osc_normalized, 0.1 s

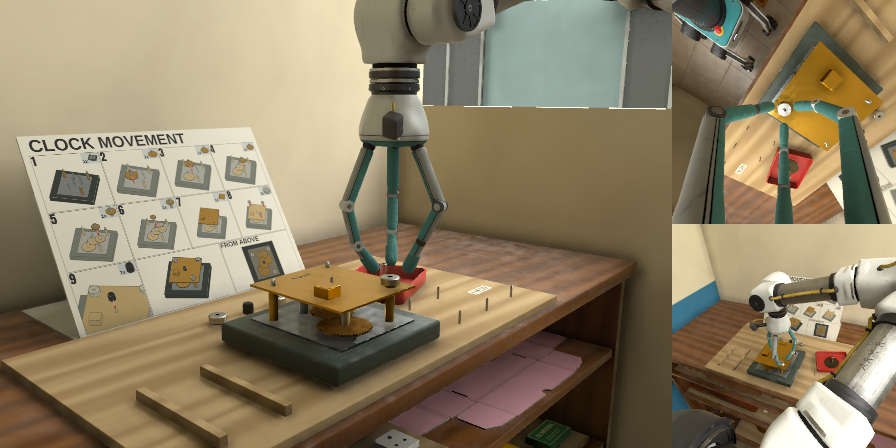R 488 -40 121, 0 0 -100, 99 10 0, 34, tips 0 -23 199, 20 12 200, -21 12 200. Base. Camera 31 577 320, 65 -73 -20, -75 -67 0

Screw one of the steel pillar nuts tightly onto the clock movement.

[0.000, 0.000, 0.000, 0.000, 0.000, 0.000, 0.62, 0.000, 0.000, 0.000, 0.000, 0.000, 0.000, 0.000, 0.000, 0.000, 0.000, 0.000, 0.000]
